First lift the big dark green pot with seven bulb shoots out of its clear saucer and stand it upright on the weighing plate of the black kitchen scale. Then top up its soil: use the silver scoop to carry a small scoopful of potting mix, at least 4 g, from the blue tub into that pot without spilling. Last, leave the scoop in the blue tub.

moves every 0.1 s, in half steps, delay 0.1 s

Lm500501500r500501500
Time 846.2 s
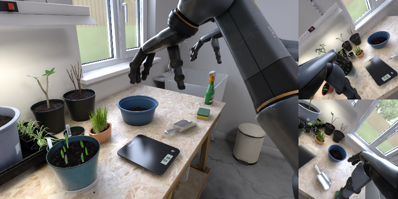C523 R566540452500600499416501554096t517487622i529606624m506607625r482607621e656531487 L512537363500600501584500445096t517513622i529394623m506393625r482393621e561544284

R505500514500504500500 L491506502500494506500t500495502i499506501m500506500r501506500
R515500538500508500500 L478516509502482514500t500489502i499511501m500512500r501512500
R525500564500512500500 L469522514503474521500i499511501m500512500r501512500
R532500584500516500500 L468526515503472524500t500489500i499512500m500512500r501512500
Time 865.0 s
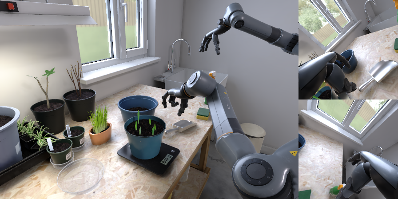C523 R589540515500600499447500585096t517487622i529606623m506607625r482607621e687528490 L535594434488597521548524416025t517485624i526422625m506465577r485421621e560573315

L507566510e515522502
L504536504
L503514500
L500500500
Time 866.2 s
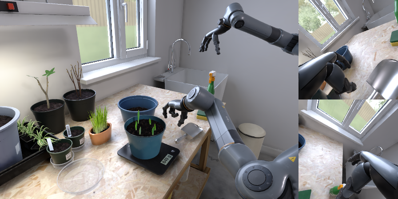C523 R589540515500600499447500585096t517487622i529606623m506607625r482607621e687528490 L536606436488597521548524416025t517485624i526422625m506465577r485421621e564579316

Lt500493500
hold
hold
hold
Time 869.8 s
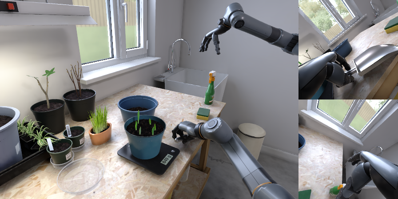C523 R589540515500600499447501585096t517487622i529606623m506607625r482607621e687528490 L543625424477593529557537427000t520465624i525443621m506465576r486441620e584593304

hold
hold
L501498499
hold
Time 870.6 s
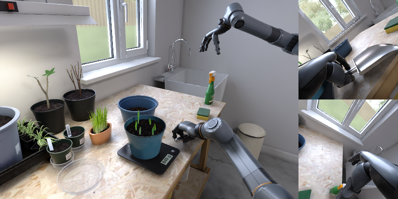C523 R589540515500600499447501585096t517487622i529606623m506607625r482607621e687528490 L543625424477593529557537427000t522464624i525443621m506465576r486442620e584593304

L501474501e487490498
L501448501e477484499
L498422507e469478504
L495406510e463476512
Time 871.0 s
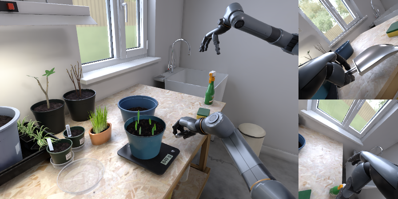C523 R589540515500600499447501584096t517487622i529606623m506607625r482607621e687528490 L543618425477593529557537427000t522464624i525443621m506465576r486442620e581591304

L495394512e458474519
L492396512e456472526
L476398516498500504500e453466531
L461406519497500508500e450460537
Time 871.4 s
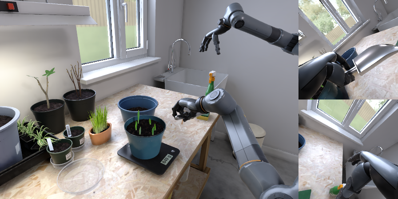C523 R589540515500600499447500585096t517487622i529606623m506607625r482607621e687528490 L541593428475593529556538427000t522464624i525443621m506465576r486442620e570584309

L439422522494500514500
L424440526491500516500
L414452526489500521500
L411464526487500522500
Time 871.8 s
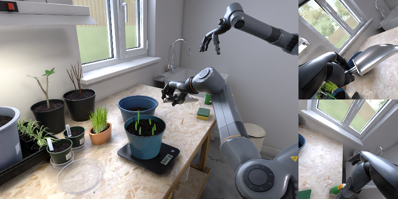C523 R589540515500600499447500585096t517487622i529606623m506607625r482607621e687528490 L525579433464591523552539424000t522464624i525443621m506465576r486442620e561575318

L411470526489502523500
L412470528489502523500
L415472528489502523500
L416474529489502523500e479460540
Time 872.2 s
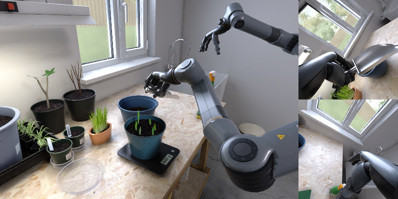C523 R589540515500600499447500585096t517487622i529606623m506607625r482607621e687528490 L507573438451586516545540420000t522464624i525443621m506465576r486442620e556568325

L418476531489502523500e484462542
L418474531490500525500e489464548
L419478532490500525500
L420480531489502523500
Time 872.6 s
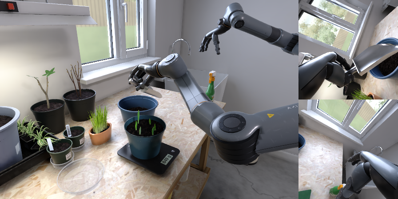C523 R589540515500600499447500584096t517487622i529606623m506607625r482607621e687528490 L489567445437577509538540417000t522464624i524443621m506465576r486442620e553560334

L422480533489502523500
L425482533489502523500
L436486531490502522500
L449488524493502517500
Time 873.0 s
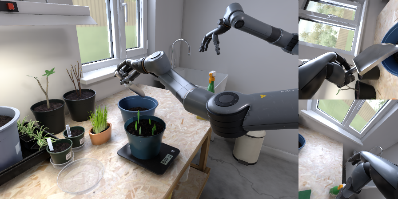C523 R589540515500600499447500585096t517487622i529606623m506607625r482607621e687527490 L471563452425566503530538413000t523464624i524443621m506465576r486442620e553552347

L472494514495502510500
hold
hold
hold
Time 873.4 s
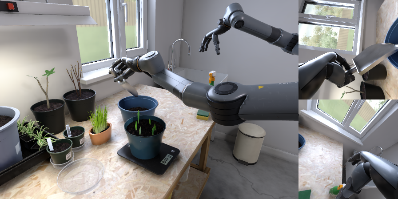C523 R589540515500600499447500585096t517487622i529606623m506607625r482607621e687527490 L466561454421561501528537411000t523464624i524443621m506465576r486442620e555549355

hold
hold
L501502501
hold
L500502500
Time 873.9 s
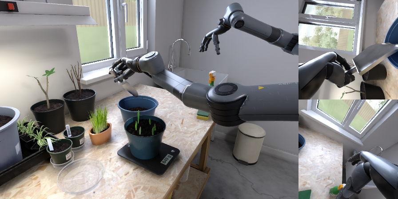C523 R589540515500600499447501585096t517487622i529606623m506607625r482607621e687527490 L466562454421561502527537411000t523464624i524443621m506465576r486442620e555549355

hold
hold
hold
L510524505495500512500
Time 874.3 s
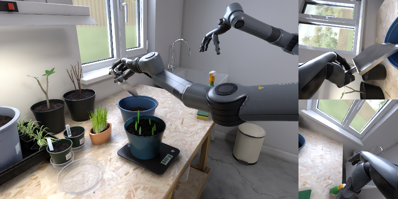C523 R589540515500600499447501585096t517487622i529606623m506607625r482607621e687527490 L466562454421561502527537411000t523464624i524443621m506465576r486442620e555549355

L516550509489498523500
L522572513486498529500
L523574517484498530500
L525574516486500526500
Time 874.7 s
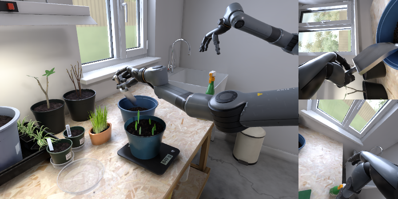C523 R589540515500600499447501585096t517487622i529606623m506607625r482607621e687527490 L470575457411545495522533408000t523464624i524443621m506465576r486442620e559557358

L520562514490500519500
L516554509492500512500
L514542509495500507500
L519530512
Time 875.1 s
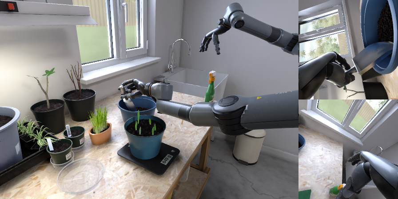C523 R589540515500600499447500585096t517487622i529606623m506607625r482607621e687527490 L473586459407535493518530406000t523463624i524443621m506465576r486442620e563561362

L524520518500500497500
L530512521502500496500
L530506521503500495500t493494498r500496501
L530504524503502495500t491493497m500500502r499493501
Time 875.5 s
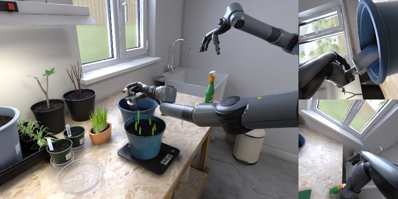C523 R589540515500600499447500584096t517487622i529606623m506607625r482607621e687527490 L478590463407536493519530407000t523463624i524443621m506465576r486442620e566562365

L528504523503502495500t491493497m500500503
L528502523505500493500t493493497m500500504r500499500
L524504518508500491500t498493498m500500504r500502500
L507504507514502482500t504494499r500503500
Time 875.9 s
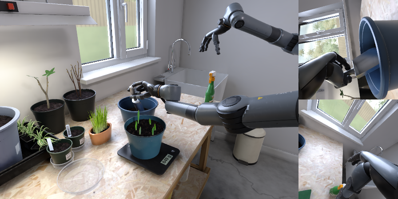C523 R589540515500600499447501585096t517487622i529606623m506607625r482607621e687527490 L485591468409541495520533408000t512462622i525443621m506465576r486437621e569563368

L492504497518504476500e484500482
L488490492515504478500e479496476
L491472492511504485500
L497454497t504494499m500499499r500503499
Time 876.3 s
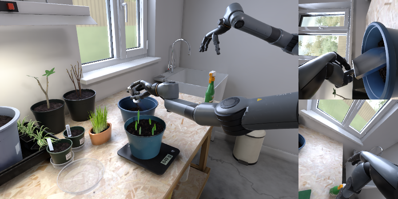C523 R589540515500600499447501585096t517487622i529606623m506607625r482607621e687528490 L484590468416554502523539411000t515462623i525443621m506466577r486437622e566563365

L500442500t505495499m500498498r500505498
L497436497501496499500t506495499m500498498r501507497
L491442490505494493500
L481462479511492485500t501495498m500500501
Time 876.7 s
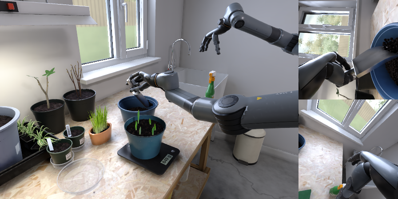C523 R589540515500600499447501585096t517487622i529606623m506607625r482607621e687528490 L483578467417556502525540412000t519462624i525443621m506464574r486441620e563560362

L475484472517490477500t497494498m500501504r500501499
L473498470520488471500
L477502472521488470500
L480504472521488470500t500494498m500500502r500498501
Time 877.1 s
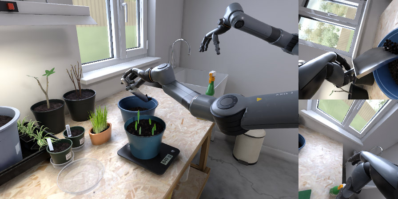C523 R589540515500600499447501584096t517487622i529606623m506607625r482607621e687528490 L478576462428570504539545420000t517463623i524443621m506465575r486440620e561559360

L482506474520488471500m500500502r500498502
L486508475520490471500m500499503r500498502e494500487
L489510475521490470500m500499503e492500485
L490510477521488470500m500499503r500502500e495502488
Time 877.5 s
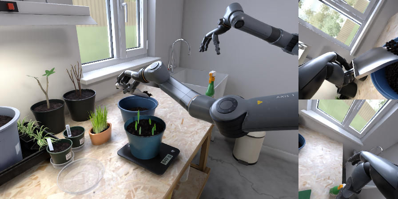C523 R589540515500600499447501584096t517487622i529606623m506607625r482607621e687528490 L475578456445583511555546430000t517462623i524443621m506465576r486437622e560559357

L494512481520488471500m500499503r500504498
L498514483520490471500
L499514484521490470500
L502512485520488471500m500500499r500502499
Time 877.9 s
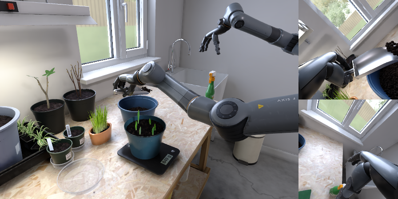C523 R589540515500600499447501585096t517487622i529606623m506607625r482607621e687528490 L474581453463591520570542442000t517462623i524443621m506465577r486438622e559561355

L503510489517490474500r500503499
L505506493511494485500r500504498
L503502497t502494498m500500501r500504498
Lm500500503
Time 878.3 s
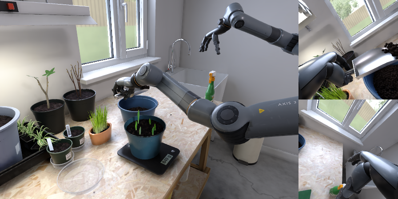C523 R589540515500600499447501585096t517487622i529606623m506607625r482607621e687528490 L475583451475593528579536451000t517462623i524444621m506465575r486440621e559562354

Lm500500504
L500498500
hold
hold
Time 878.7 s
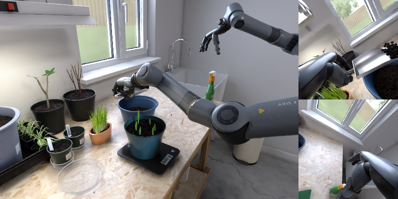C523 R589540515500600499447501585096t517487622i529606623m506607625r482607621e687528490 L475583451475593528579536451000t517462623i524443621m506466576r486440620e559562354

L500496497501500499500
hold
hold
hold
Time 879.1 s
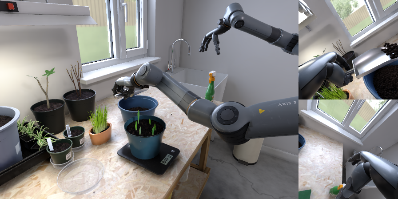C523 R589540515500600499447501585096t517487622i529606623m506607625r482607621e687528490 L475583451475593528579536451000t517462623i524443621m506466576r486440620e559562354

hold
hold
L504496472501498499500
L509492444504494496500
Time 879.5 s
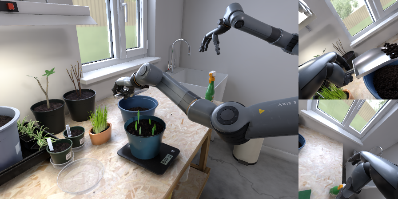C523 R589540515500600499447501585096t517487622i529606623m506607625r482607621e687528490 L475583450475593528579536451000t517462623i524443621m506466576r486440620e559562354

L510490421506492495500
L510488413506492492500
L511490410506492492500
L512490411505492493500e504524421
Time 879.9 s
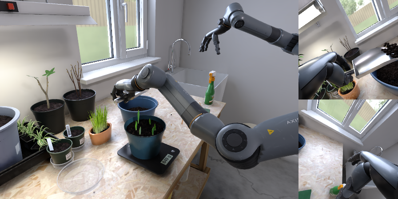C523 R589540515500600499446501584096t517487622i529606623m506607625r482607621e687528490 L477581434478592531584535457000t517462623i524443621m506466576r486440620e559570340

L513492410505490493500
L515494409505490493500
L514498407503492495500
L512498409500492494500
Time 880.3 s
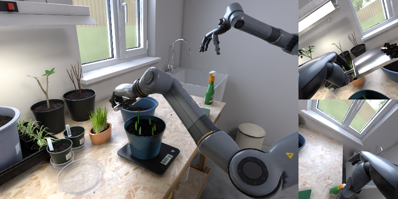C523 R589540515500600499447501584096t517487622i529606623m506607625r482607621e687528490 L480580412479592533588533465000t517462623i524443621m506466576r486440620e562577320

L512502409499490496500
L512504409497490497500t500494498m500498501r500498501
L512508409497492497500r500497502
L512508409495492497500m500497502r500497502
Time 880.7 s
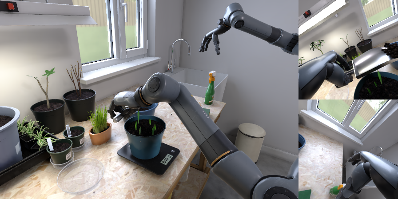C523 R589540515500600499447501585096t517487622i529606623m506607625r482607621e687528490 L483581393479593530591530470000t517462623i524444621m506465576r486438621e567579306

L513508410495490497500m500498503r500499501e529500434
L513508410496490498500m500499503r500502500
L513506416494492503500t502494498m500500504r500505498
L512498430491492508500
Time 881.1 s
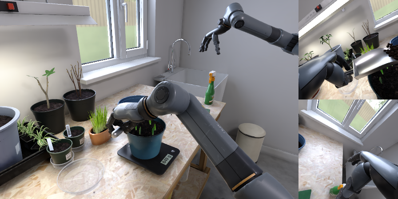C523 R589540515500600499447501584096t517487622i529606623m506607625r482607621e687528490 L485583376478594526592529475000t516462623i524443621m506464576r486437623e572580295

L511486461485492516500
L511476488482492524500m500501500r500502499
L512472505481492530500r500503498
L515472511481492530500m500501500r500504497
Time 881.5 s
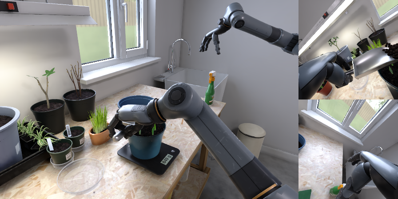C523 R589540515500600499447500584096t517487622i529606623m506607625r482607621e687528490 L487579368463592514589540477000t517462623i524443621m506465576r486439621e577580289

L516474512481492530500i500505498m500501501
L518474511481492530500i500506498m500500503
L520476514481494530500i499507497m500499504r500502500
L522476515481494530500
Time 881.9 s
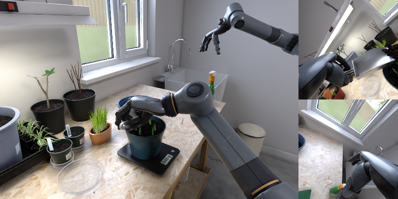C523 R589540515500600499447501585096t517487622i529606623m506607625r482607621e687528490 L490573370442582499579556475000t517463623i524445621m506466575r486440620e577581290

L525478516481492530500
L526480517481492530500
L529482520481494530500e491496508
L529482520481494530500
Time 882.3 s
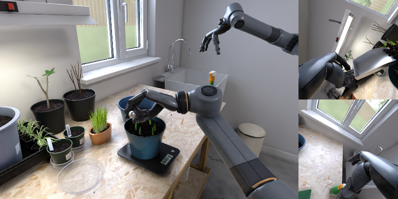C523 R589540515500600499447501585096t517487622i529606623m506607625r482607621e687528490 L495567373424562483564570469000t517463623i524445620m506466576r486439621e576581292

L530486521481492530500
L531488523481492530500
L533490524481492530500
L533492524481494530500
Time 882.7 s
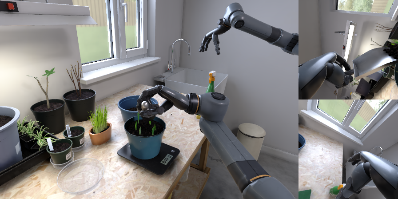C523 R589540515500600499447500584096t517487622i529606623m506607625r482607621e687528490 L501564377414543472551578463000t517463623i524445620m506466576r486439621e575581295

L531494523481494530500
L529494520481494530500
L525494516480496531500
L520496514480496531500
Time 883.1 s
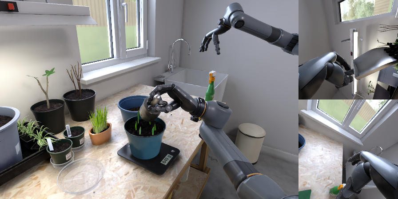C523 R589540515500600499447500585096t517487622i529606623m506607625r482607621e687528490 L508562382408514464532581451000t517463623i524445620m506466576r486439621e572582299

L518496511483496532500e486486502
L519498510483498532500
L519500510481498530500
L516504509481496530500
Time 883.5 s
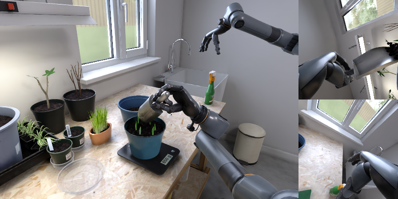C523 R589540515500600499447501585096t517487622i529606623m506607625r482607621e687527490 L512561384408490461516580442000t517463623i524445620m506466576r486439621e570580299

L516506509481496533500
L518508511481498533500
L516512512481498530500
L515514511481496530500
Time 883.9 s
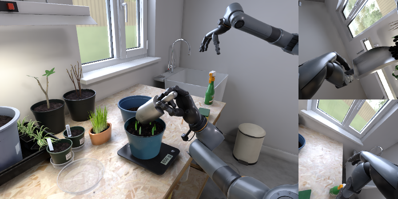C523 R589540515500600499447500585096t517487622i529606623m506607625r482607621e687527490 L516562387416460463497571430000t517463623i524445620m506466576r486439621e568578301

L515516511481496530500
L512516508484498527500
L507510505491498516500
hold
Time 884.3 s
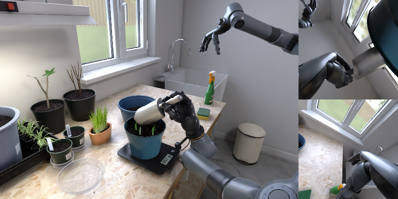C523 R589540515500600499447500585096t517487622i529606623m506607625r482607621e687527490 L519564389426442467486562423000t517462623i524445620m506466576r486439621e567577302

L501498499500500500500
L501498499
hold
hold
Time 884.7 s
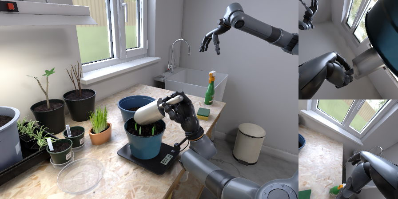C523 R589540515500600499447500585096t517487622i529606623m506607625r482607621e687527490 L519564389426441467486561422000t517462623i524445620m506466576r486439621e567577302

hold
hold
hold
hold
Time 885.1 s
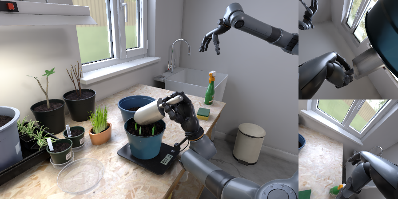C523 R589540515500600499447501585096t517487622i529606623m506607625r482607621e687527490 L519564389426441467486561422000t517462623i524445620m506466576r486439621e567577302

hold
L490476495509500489500
L482454489518498478500
L477446483523498474500
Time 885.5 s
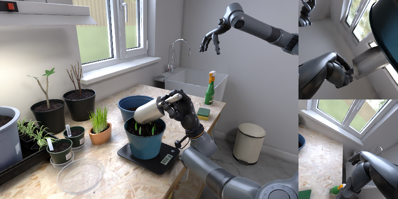C523 R589540515500600499447501585096t517487622i529606623m506607625r482607621e687527490 L517561388423447464490566425000t517462623i524445620m506466576r486439621e567577302

L476450482523500472500
L470458481520502469500e498492489
L467468481519504467500
L466474483517506468500
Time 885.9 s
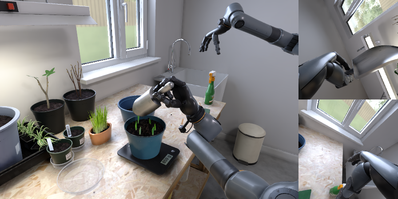C523 R589540515500600499447501585096t517487622i529606623m506607625r482607621e687528490 L511552384414472458506577436000t517462623i524445620m506466576r486439621e567576300

L466480483517508468500
L464482481517510468500
L464486481517508468500
L463490482517508468500
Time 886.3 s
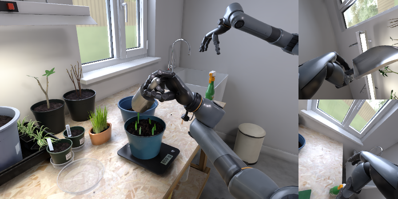C523 R589540515500600499447501584096t517487622i529606623m506607625r482607621e687528490 L503549380408499462522581446000t517462623i524445620m506466576r486439621e568575297

L463494485517508468500
L464496487516508467500
L464500490516508467500e497494497
L463504498516510467500e493494504
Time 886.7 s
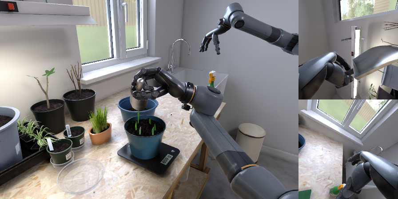C523 R589540515500600499447501584096t517487622i529606623m506607625r482607621e687528490 L495549377409527469539580454000t517462623i524445620m506466576r486439621e568575296

L464508514516510467500e489498515
L467514538512512468500
L468518563506514471500
L474522585503516476500
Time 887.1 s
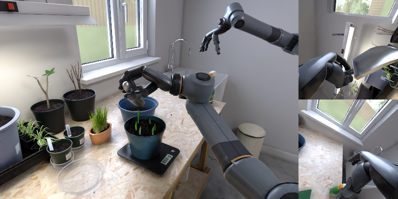C523 R589540515500600499447500584096t517487622i529606623m506607625r482607621e687528490 L487553383416551479554572457000t517462623i524445620m506466576r486439621e566574299

L480524601500516482500
L486526607497516484500
L487526608495516486500e477486577
L487526608495516486500
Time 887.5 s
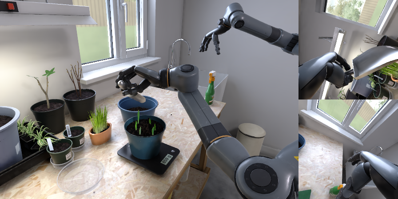C523 R589540515500600499447500585096t517487622i529606623m506607625r482607621e687528490 L483558405423562488559563450000t517462623i524445620m506466576r486439621e561574315

L487526608497516484500
L487526608497518484500
L487528608496518487500
L488528607496516487500
